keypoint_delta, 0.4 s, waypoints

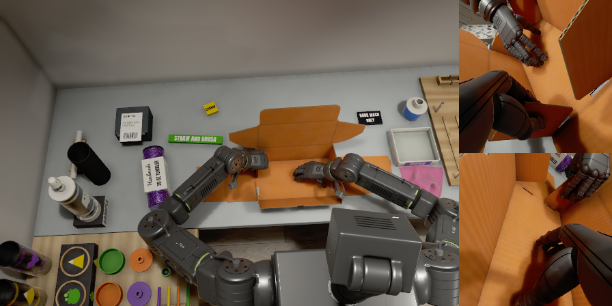R 215 1320 494, -1 100 2, -95 -2 31, 81, tips 12 -11 103, 18 89 104, 3 92 105, -11 91 102, -23 87 86. L 37 1278 538, -2 96 29, -100 0 -8, 0, tips 9 -32 103, 18 -42 105, 3 -42 104, -12 -41 102, -24 -41 92. Base. Camera 2113, -4 91 42, 100 5 0

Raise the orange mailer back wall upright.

R495516504513492492514506492t501501500i500500500m498498503r500500500l500501499 L498509502500501494500501495t510476489i498515493m500503499r502505498l497502499 B500500500
